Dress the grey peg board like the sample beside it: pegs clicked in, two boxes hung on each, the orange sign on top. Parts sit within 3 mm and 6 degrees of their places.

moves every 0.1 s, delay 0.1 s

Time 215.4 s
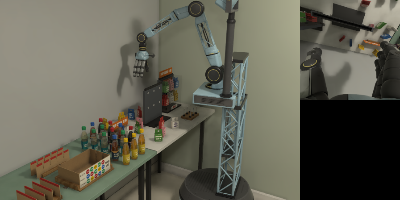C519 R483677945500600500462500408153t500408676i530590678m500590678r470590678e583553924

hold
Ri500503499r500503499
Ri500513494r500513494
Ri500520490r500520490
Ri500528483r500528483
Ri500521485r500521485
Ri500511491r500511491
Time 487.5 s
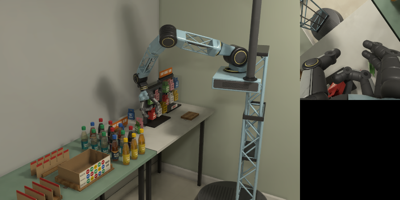C519 R499738871532591475411521460060t500461676i530543678m500545678r470474619e526591825

R484505503505481499500
R483505502505481499500
R484504503505482499500
R484504503505481499500
R484505502505481499500
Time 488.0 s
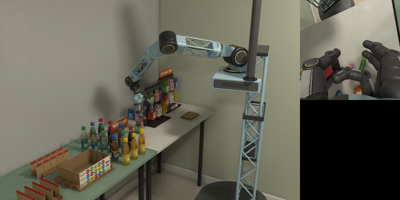C519 R490740873539592496430527434060t500461676i530543678m500545678r470474619e526600817

R484505502505481500500
R484504503504481500500
R484504504503481499500
R484505503503481499500e501511492
R485504503502482499500
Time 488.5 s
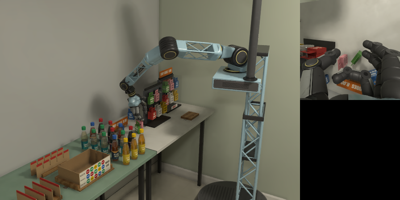C519 R481743875539591516457533416060t500461676i530543678m500545678r470474619e527607811

R491502502501489500500
R498501501501496500500
hold
hold
R493502502500493500500e503511489
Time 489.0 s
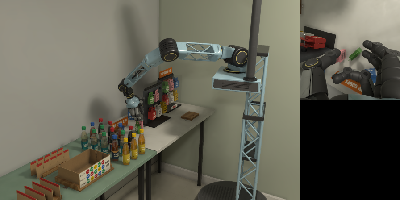C519 R479743876538590521466535413060t500461676i530543678m500545678r470474619e527609809

R487503504501485499500e504518484
R484505503502481498500e505524481
R485505503502480498500e506520482
R485504503502481499500e505514486
R487503503501483499500e504512489
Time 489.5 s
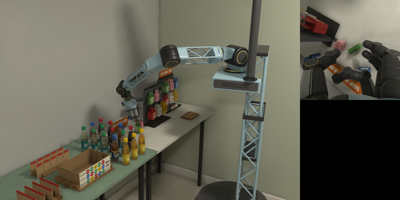C519 R471746878531589534496537407060t500461676i530543678m500545678r470474619e529619802

R490503503501487500500e504512489
R493503502501491500500e504509491
Re503505494
hold
hold
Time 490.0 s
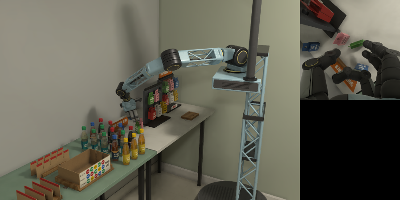C519 R468746879527588539509538408060t500461676i530543678m500545678r470474619e530623798

hold
R501505501
R502512503
R503522504
R503528503
R503532502
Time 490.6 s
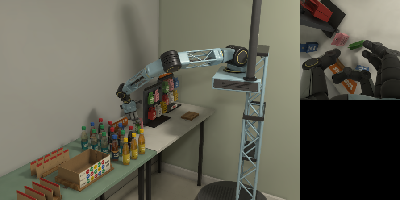C519 R468753880527588539509538408060t500461676i530543678m500545678r470474619e530629800

R501532501
R500528501
R500522501
R500513500
R500507500
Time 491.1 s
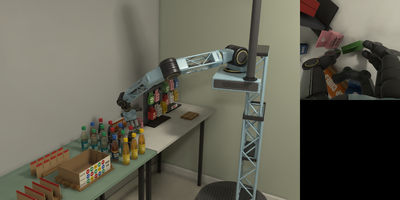C519 R469768880527588539509538408060t500461676i530543678m500545678r470474619e529639802

hold
hold
hold
hold
Rt500502500i500492500
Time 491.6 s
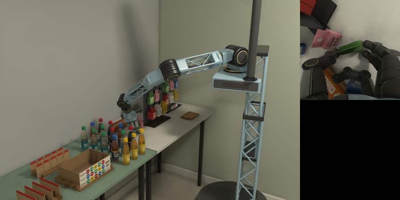C519 R469769880527588539509538408060t500461676i530543678m500545678r470474619e529640802

R500500500
Ri500492500
Ri500492500
Rt500502500i500492500
Ri500491500
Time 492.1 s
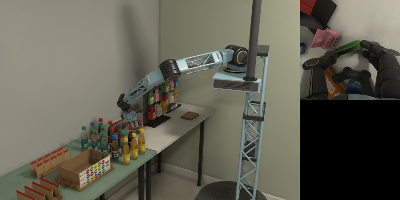C519 R469769880527588539509538408060t500462676i530535679m500545678r470474619e529640803

Rt500504500i500490499
Rt500505500i500489498
Rt500507500i500489497
Rt500509499
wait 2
R500495500e498493502
R500488500e499486500
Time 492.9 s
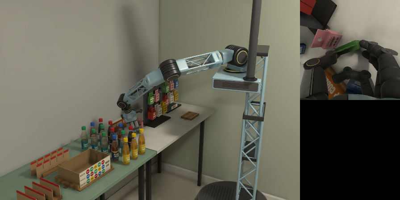C519 R469769880527588539509538408059t500463677i530533679m500545678r470474619e529639803

R500474500e499480496
R501464500
R502462500499503501500
R504466501498507502500
R507477502497511504500
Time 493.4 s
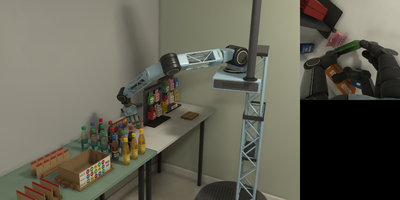C519 R469753880527589538506537407059t500463677i530533679m500545678r470474619e530625800

R509487502496514506500
R510493502496516507500
R510493502496517507500
R511494502496517507500
R510494502495517507500
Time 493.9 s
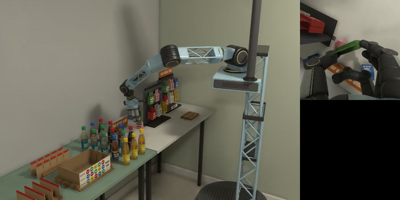C519 R474747881524594524476530408059t500463677i530533679m500545678r470474619e529614802

R511495502495517507500e498477512
R511495502495517507500e498477513
R511494502495516507500e499476513
R511494502494516507500
R510494502492516507500
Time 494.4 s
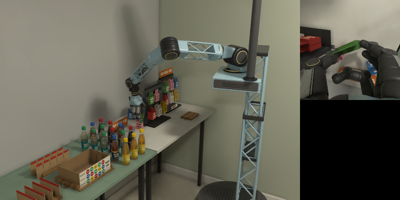C519 R480745881516598509446517418059t500463677i530533679m500545678r470474619e528602809

R511495503491515506500
R511495503490514506500
R511494502490515506500
R511494502490515506500
R512495502490515506500
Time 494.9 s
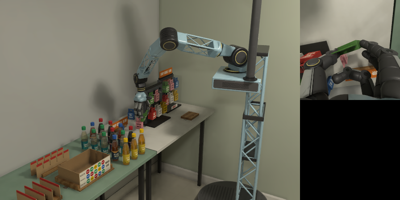C519 R485742882505600492426498433059t500463677i530533679m500545678r470474619e527592820

R512495503490515506500
R512495502490515506500
R511495502490515505500
R511495502491515504500
R511495502492516502500
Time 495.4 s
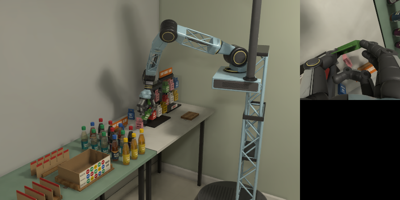C519 R491740882488596474410478461059t500463677i530533679m500545678r470474619e528580838

R510495501493517501500
R510496501494517500500
R510496501494518499500
R509495501494518499500
R510495501494518499500
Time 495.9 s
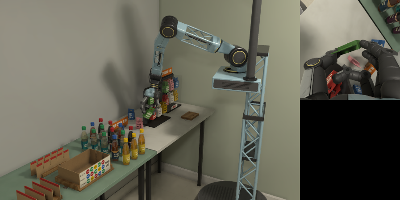C519 R495738883478593469404474491059t500463677i530533679m500545678r470474619e529576844

R511496501494517499500
R510496501494517499500
R510496501494518499500
R510495500494518499500e503494507
R510495500494517499500
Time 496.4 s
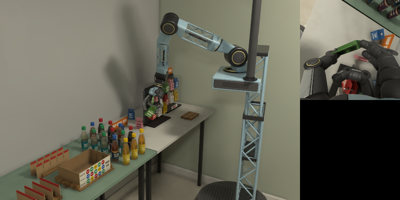C519 R501735883468589468407477529059t500463677i530533679m500545678r470474619e531571851

R510496501494517500500
R510496501495518502500
R511496501495518502500
R511495500495518502500e502496505
R510496500495518503500
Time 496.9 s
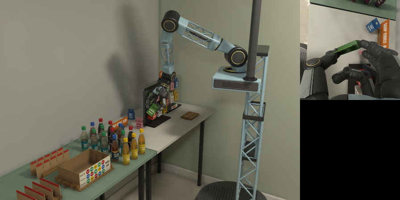C519 R506733884456585471422480560059t500463677i530533679m500545678r470474619e533568855

R510496500495518503500
R510496500495517503500
R509496501495517503500
R508496502496518503500e501500502
R507496505496518503500
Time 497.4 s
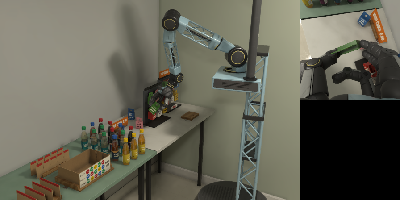C519 R511731884444580480447483583059t500463677i530533679m500545678r470474619e533567858

R506496506495517503500
R504496508494517502500e501499507
R504496509492517500500
R503496509491516499500
R503496510490515499500t500500499i500497499
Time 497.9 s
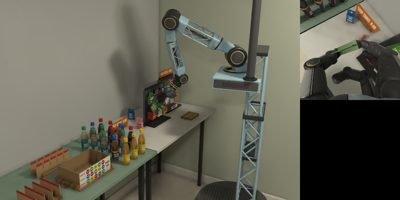C519 R513728888437577491477493597059t500463677i530533679m500545678r470474619e535565864

R504496511489515498500t500500498i500495498
R503496509489515498500t500501497i500494498e509491520
R503495509489515498500t500503497i500492498e509491518
R504496509489515498500t500505498i500491497
R503496510489515498500t500507499i500490497
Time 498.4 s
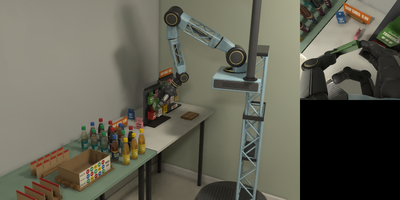C519 R515726893437578493505513599060t500461674i530533678m500545678r470474619e540561875

R503496511490515498500
R503495510491515497500
R503496508491514497500e510490511
R502497505495509498500e506494505
Rt500501502i500498500e502498502
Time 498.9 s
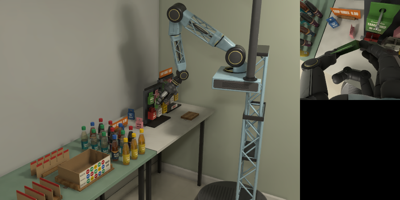C519 R516725898439579496530528591059t500462675i530532678m500545678r470474619e544556882

Rt500502503i500496500
R500500500500500500500t500504503i500495500
R500499501499501500500t500506502i500492499
R501498504497507498500t500508500i500490498
R503496507494513497500t500508497i500489497
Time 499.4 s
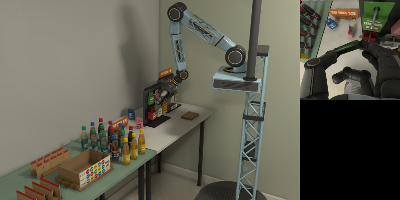C519 R516724899440580497535530589059t500462678i530532679m500545678r470474619e546555883

R503495509493516496500e510488504
R503495510493517495500
R502495509493517495500
R502495509493517496500
R503495511493516496500
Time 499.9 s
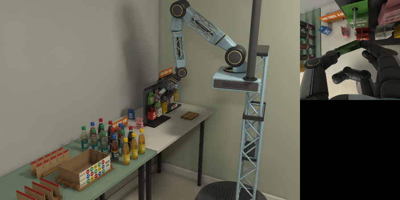C519 R518722903446584503559536572058t500464677i530532679m500545678r470474619e551550885

R501496510493515495500
R496498511494513496500
R493501510496509498500
R492502508498504499500e505501513
R492502506e505502513
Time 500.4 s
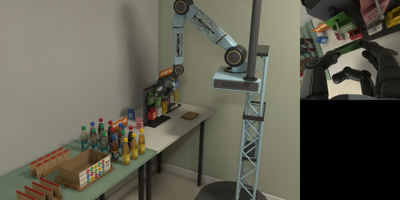C519 R517722909453588506578538550058t500464677i530532679m500545678r470474619e557546893

R496501504
hold
R499500500500500500500
hold
hold
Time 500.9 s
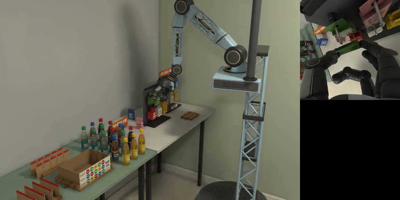C519 R515722911453588506578538550058t500464677i530532679m500545678r470474619e558547895

R499500500501501500500
R497500500502501500500
R494500500503501501500
R491501502504501501500
R489501504503501500500
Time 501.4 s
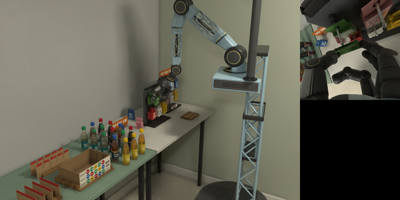C519 R513722911452587509578537550058t500464677i530532679m500545678r470474619e555547890

R489501505502501500500
R491501506
R493502506
R495501503
R498501501
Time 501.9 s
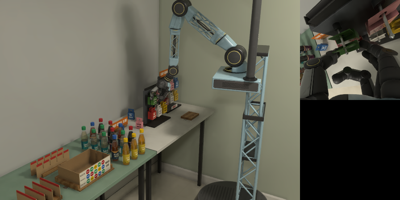C519 R508723914453587512579536550058t500464677i530532679m500545678r470474619e553549890

R499500501
hold
hold
hold
Rt500490500i500509500
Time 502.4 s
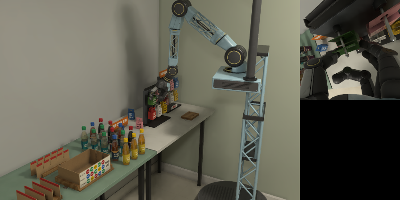C519 R508723914453587512579536550058t500464677i530532679m500545678r470474619e553549890

Rt500486499
Rt500486499i500510500
Rt500495500i500507500
Rt500504500i500503500
Rt500507500
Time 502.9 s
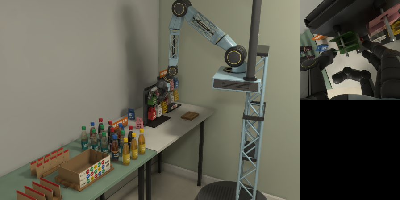C519 R508723914453587512579536550069t500453676i530543679m500545678r470474619e553549890

Rt500506500i500499499
Rt500504500
hold
hold
R501498499
R503497498
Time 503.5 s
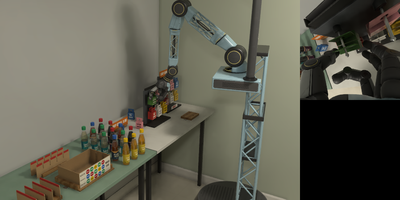C519 R508723914453587512579536550063t500459676i530542678m500545678r470474619e553549890

R510495493
R517494489
R520496484501501501500e497495483
R517500480502503501500
R502502479503507502500e486505469
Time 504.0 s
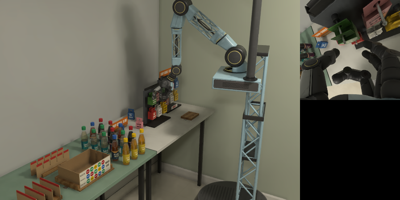C519 R515721907452587514579536549063t500459676i530542678m500545678r470474619e552547883

R485503481505511504500e483509465
R473503484507513505500e481512463
R466502485508514506500e482513463
R463502485507514506500e483514464
R462503485506514507500e482518457
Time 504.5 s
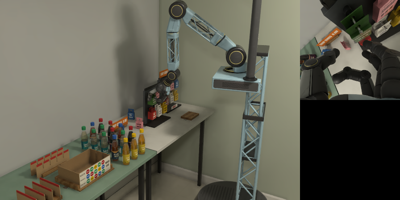C519 R502722899450580534585539534063t500459676i530542678m500545678r470474619e544552866

R460503484506515507500e483519449
R458503483506516508500e484522444
R455502482505516509500e486523445
R453502482504516509500e488525448
R452503484503516508500e490526455
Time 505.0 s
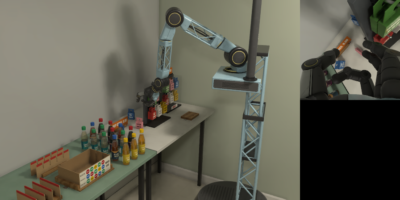C519 R479723891452569554586550513063t500459676i530542678m500545678r470474619e536563840

R452504484501516508500e491527464
R458506495500515507500
R468509510499515505500
R479512528499514504500
R488515541498514502500
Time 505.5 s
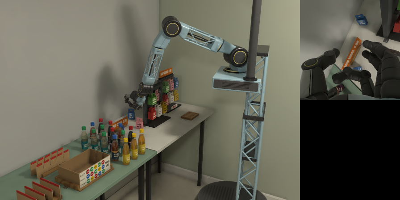C519 R460728893462564567581558489063t500459676i530542678m500545678r470474619e530577832

R494517548496513501500
R495517550494512500500
R495517550493512499500
R494517550492511499500
R495517551492511498500
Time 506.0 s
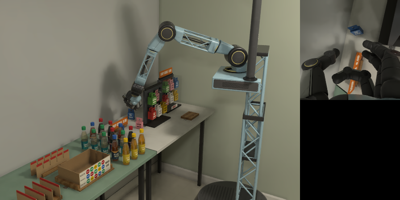C519 R458737919479571567576555465063t500459676i530542678m500545678r470474619e525586855

R495516551491511497500
R495516549490510497500
R495516547489509497500
R496513539491507497500
R497508528494505499500
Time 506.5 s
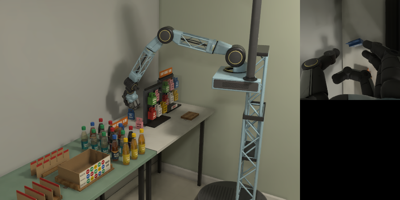C519 R456746945495582556570543443063t500459676i530542678m500545678r470474619e528597888

R498504514497503500500
R499501505
hold
R501500500500500500500
hold
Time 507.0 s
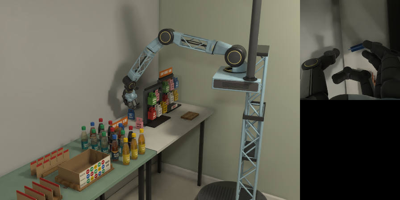C519 R456747948497584554569541440063t500459676i530542678m500545678r470474619e529600893

hold
R499503501
R499509501
R498518501
R498526501
R499531501e494528496
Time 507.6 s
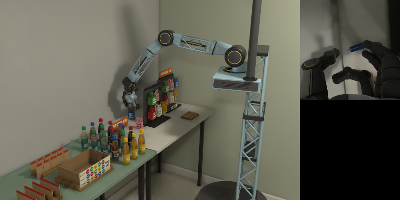C519 R455752948497584554569541440063t500459676i530542678m500545678r470474619e528606894

R500532500
R500529499
R500524499
R500516500
R499509500
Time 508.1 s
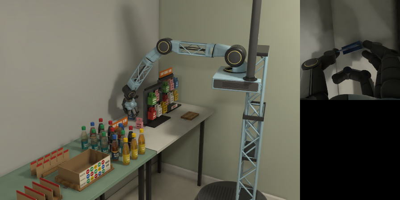C519 R455767949497584554569541440063t500459676i530542678m500545678r470474619e526619892

R500504500
hold
R500500500
hold
Rt500503500i500499500
Rt500505500i500492500
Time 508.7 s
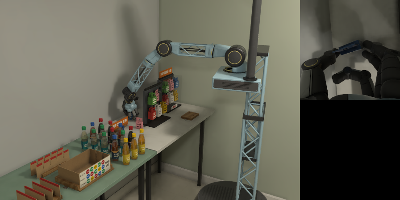C519 R455769949497584554569541440063t500459676i530542678m500545678r470474619e526620892

hold
Ri500492500
Ri500492500
Rt500502499
Rt500503499i500492500
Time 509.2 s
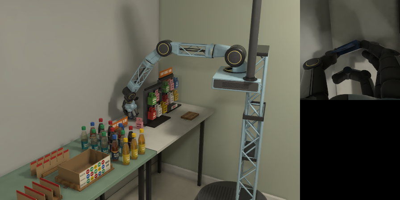C519 R455769949497584554569541440060t500462676i530534679m500545678r470474619e526620892

Rt500504498i500491499
Rt500505498i500490498
Rt500506498i500488497
Rt500507499
hold
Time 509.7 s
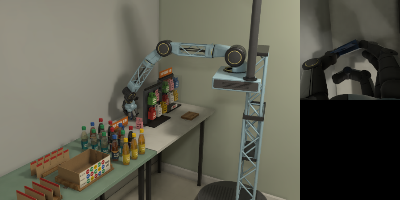C519 R455769949497584554569541440059t500463675i530533679m500545678r470474619e526620892

hold
R500494500
R500487500
R500474500
R501462500
R501450500500499499500
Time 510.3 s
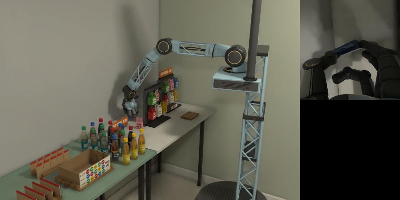C519 R455762949497584554569541440059t500463676i530533679m500545678r470474619e527611893

R503446499500498499500
R507445499500496500500e512446498
R513446500500493500500e516442497
R519446500500489499500e520440497
R523447499499486499500e525438497
